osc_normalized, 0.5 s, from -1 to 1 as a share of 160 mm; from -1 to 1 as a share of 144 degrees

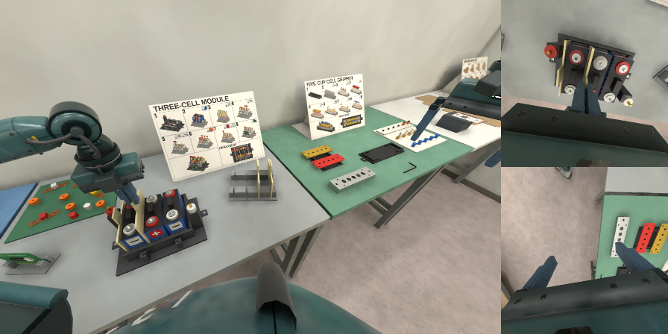R 451 -387 297, -1 -1 -100, 71 70 -1, 110. L 346 333 156, -1 0 -100, 50 -87 0, 3. Base. Camera 113 8 498, 75 8 -66, 10 -99 0

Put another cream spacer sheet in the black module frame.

[0.000, 0.000, 0.000, 0.000, 0.000, 0.000, -1.00, 0.000, -0.001, -0.177, 0.000, 0.000, 0.000, 1.00, 0.000, 0.000, 0.000]
